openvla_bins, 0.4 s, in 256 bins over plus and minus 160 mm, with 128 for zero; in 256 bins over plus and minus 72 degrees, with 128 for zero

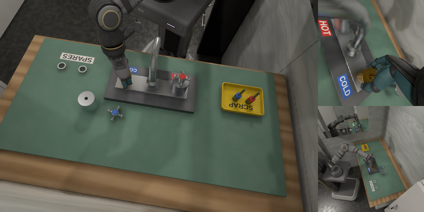R -115 -105 617, -13 6 99, 22 98 -3, 39, tips 12 14 104, 21 65 105, 6 66 105. Base. Camera 616, 5 -39 -92

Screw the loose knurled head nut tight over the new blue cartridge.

127 128 129 124 162 209 76 128 128 128 128 128 128 128 128 128 128 128 128
